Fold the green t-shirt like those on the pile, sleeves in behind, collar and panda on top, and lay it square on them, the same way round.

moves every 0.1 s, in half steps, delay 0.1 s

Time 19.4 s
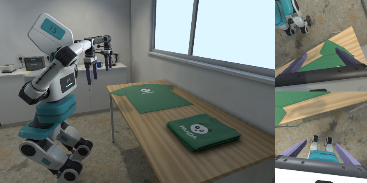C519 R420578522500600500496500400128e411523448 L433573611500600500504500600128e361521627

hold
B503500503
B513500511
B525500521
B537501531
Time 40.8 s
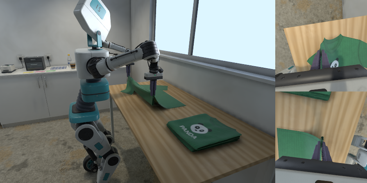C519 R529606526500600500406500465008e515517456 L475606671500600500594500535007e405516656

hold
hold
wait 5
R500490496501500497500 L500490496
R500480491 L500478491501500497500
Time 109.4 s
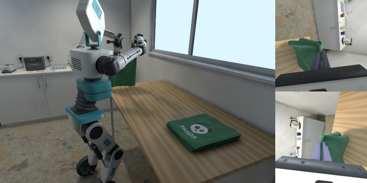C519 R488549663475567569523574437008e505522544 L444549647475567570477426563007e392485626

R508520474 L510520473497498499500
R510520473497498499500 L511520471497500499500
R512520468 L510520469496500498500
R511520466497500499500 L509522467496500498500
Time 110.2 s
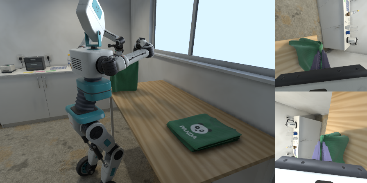C519 R493558649475569568524572435008e518524531 L449558633476571566475430567007e402485623

R516522452497500499500 L516522452491498496500e525500483
R518526451496500500500 L518524451491498496500e525500483
R520526450496498500500 L518526451491500496500e527502487
R519528448497498499500 L518528451489500497500e528506489
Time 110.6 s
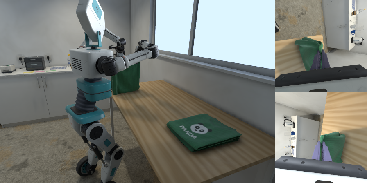C519 R497563639476571566524571434008e525524522 L453563622478576561473435571007e408485620

R517530449497500499500 L517530449489500497500
R516532452497500499500 L517532449491500496500
R516532452495500499500 L516534452491500496500
R518534451 L516536452489500497500
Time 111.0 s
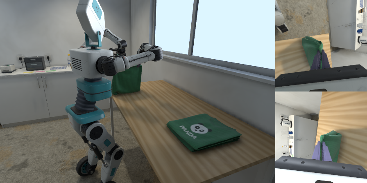C519 R501570628476572565525569432008e530527511 L457570611480580556472440575007e415487617

R518536451 L518536451489500497500
R518538451497498499500 L518536451489500497500
R518538451495500499500 L518538451488500495500e528512484
R516540452 L516540452490500494500
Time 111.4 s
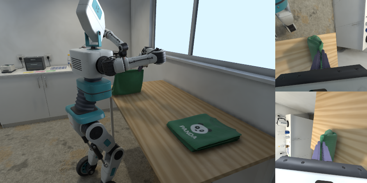C519 R505578617477574563526568431008e534530501 L461578600482585550471447580007e422490614

R516540452497500499500 L516538452491500496500
R518540451497498499500 L518540451489500497500
R519540452496498498500e505510456 L518542451489500497500
R517542453495500499500 L517542453489500497500
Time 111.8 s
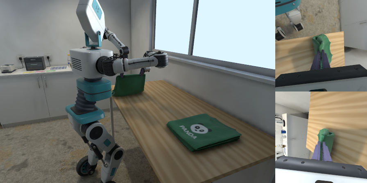C519 R509587606477575562527566430008e536534492 L465587590484589544469454583007e429493611

R515540454 L515540454491500496500
R515544454496500500500 L515542454490500494500
R515544457 L516542456491500496500
R514542460497500499500 L515542457491500496500
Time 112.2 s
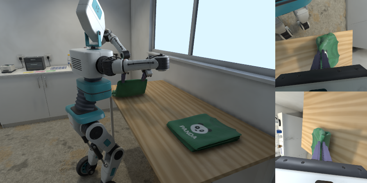C519 R513596596478577560527564428008e537537483 L468596580487592538468460586006e436498607

R516542459496500498500 L514542460489500497500e522520485
R514542460 L515542462489500497500
R513542463497500499500 L513542463491500496500
R513542463496500500500 L513540463493500495500
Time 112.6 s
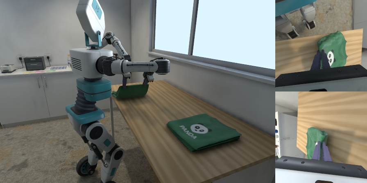C519 R516606587479578558528562427008e536541475 L472606571488594531467467588006e442504604

R512540465 L512540465492500498500
R512540468497500499500 L511540466492500498500
R511538471497500499500 L510538469494500497500e517534497
R511536471497500499500e496504481 L509538472494500497500e517544506
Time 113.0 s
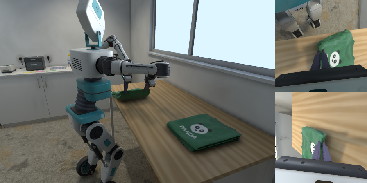C519 R519615580479580557528560425008e535545469 L474615563490596526466472590006e447510600

R511536471497500499500 L510536473492500498500e517552513
R510534473497500499500 L510534473492500498500e515550510
R509536476497500499500 L508534474494500497500e513540502
R509532479 L508532477494500497500e511540503
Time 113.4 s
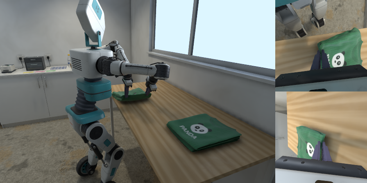C519 R521623574479581555528559424008e534546465 L476623558492597521466477591006e450520602

R507528480499500498500 L507530480494500497500e508542507
R507528480496500498500 L507528480e508540502
R506526483 L506526483496500498500e506530499
R505524485 L505522485496502498500e504526502
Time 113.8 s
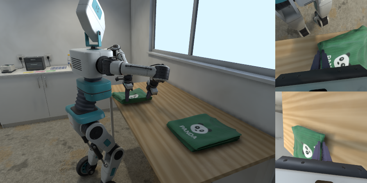C519 R523629570480582554529558423008e533548463 L478629553493598518466481592006e453529602

R502514492 L502514492
R501504497 L501504495497500499500
hold
L500500500
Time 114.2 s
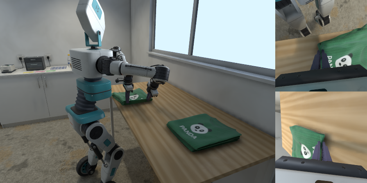C519 R523632568480582554529557423008e533549462 L479632552494598517466482592006e453533602

hold
hold
hold
L500500500500500500511
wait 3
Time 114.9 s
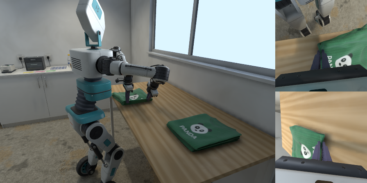C519 R523632568480582554529557423008e533549462 L479632552494598517466482592015e453533602

L500500500500500500507
Le499506505
L501498497500500500507
hold
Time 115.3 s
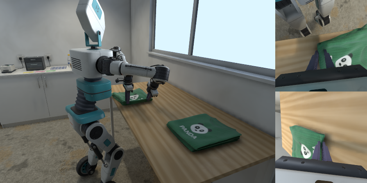C519 R523632568480582554529557423008e533549462 L479632552494598516466483592024e453534602

L502492496
L503480494
L502470492
L502468492
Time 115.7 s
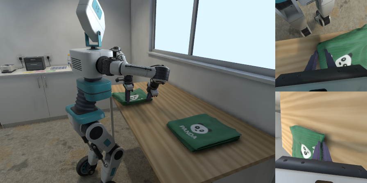C519 R523631568480582554529557423008e533549462 L479629551494598517466482592031e453533602

L505464497497502499507
L509456504493508500500
L509452511490512499512
L510450513490514499500
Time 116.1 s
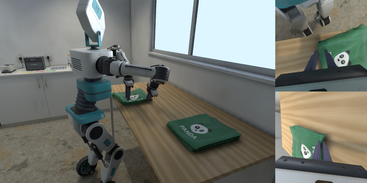C519 R523632568480582554529557423008e533549462 L480621550495599514468485594031e452529604

L509460516490514499512
L510482522496516500500
L512498530498516501500
L514502536498518501500
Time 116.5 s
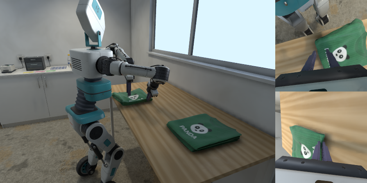C519 R523632568480582554529557423008e533549462 L482613554498600508479491597044e448527611

L514502540498522501504
L514504545500524500500
L516504548500524500500
L518504552498526501500
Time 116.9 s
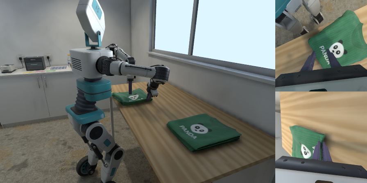C519 R523632568480582554529557423008e533549462 L485614563498600507495492600048e445528617

L520504555498528501504
L522504559500530500500
L521502562500532500503e479504528
L522502563498534501500e480502525
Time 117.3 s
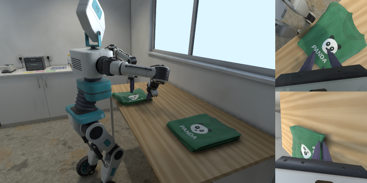C519 R523632568480582554529557423008e533549462 L489614575499600506516494598052e440531624

L522504563498534501500
L523504565498534501500
L523504565498534501505
L523504565498534501500
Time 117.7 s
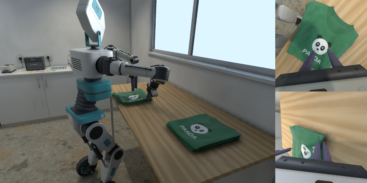C519 R523632568480582554529557423008e533549462 L494615589500600505541496591055e436532630

L524504567499536498500
L522504566499536498500
L521504564500534500505e490506510
L521504562500532500500e494502506
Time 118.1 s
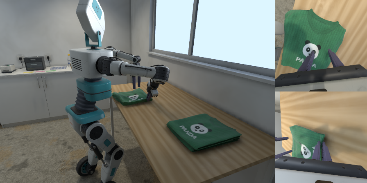C519 R523632568480582554529557423008e533549462 L499616603501600503564497577060e432536634

L522504559498530501500
L521502557498530501500
L519502554500530500504
L517504550500526500500
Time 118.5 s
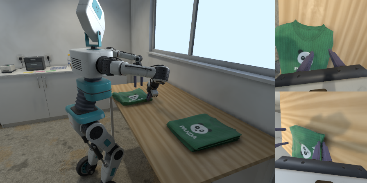C519 R523632568480582554529557423008e533549462 L503617617500600501580499560065e431537635

L517502546500524500500
L515502542500522500500
L513502539500520500500
L513502534499518498500
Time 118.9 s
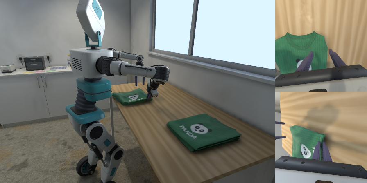C519 R523632568480582554529557423008e533549462 L507617627500600501590500544069e433540634

L509502525499514498503
L504502511
hold
hold
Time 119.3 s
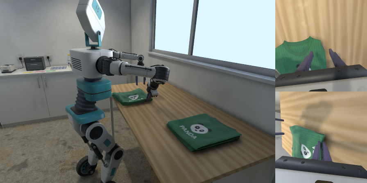C519 R523632568480582554529557423008e533549462 L508618632500600500594500534069e433541633

hold
hold
hold
L500508500501500502500
L498518501499500503500
